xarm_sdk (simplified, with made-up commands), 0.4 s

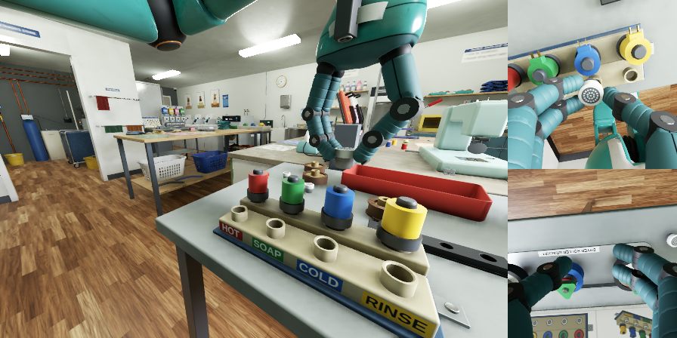R 405 -336 142, 1 0 -100, -15 99 -1, 40, tips 0 -29 146, 12 28 147, -12 28 146. L 387 138 156, 0 -1 -100, -10 -100 1, 16, tips 0 17 145, 12 -17 146, -12 -15 147. Base. Camera 172 68 187, 66 70 -28, 73 -68 0
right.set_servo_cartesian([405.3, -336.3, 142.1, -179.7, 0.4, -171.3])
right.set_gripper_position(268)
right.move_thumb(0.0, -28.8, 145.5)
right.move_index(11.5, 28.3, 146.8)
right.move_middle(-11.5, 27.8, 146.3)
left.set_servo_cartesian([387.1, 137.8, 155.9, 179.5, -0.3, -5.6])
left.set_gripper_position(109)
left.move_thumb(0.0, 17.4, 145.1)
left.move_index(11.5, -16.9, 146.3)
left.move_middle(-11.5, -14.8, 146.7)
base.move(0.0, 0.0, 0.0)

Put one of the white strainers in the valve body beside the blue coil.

right.set_servo_cartesian([405.5, -336.1, 142.2, -179.7, 0.4, -171.3])
right.set_gripper_position(269)
right.move_thumb(0.0, -29.1, 145.6)
right.move_index(11.5, 28.2, 146.9)
right.move_middle(-11.5, 27.1, 146.2)
left.set_servo_cartesian([349.5, 130.7, 109.4, 179.0, 0.2, 0.8])
left.set_gripper_position(9)
left.move_thumb(0.0, 10.8, 143.1)
left.move_index(11.5, -11.0, 144.5)
left.move_middle(-11.5, -9.1, 144.9)
base.move(0.0, -0.1, 0.0)
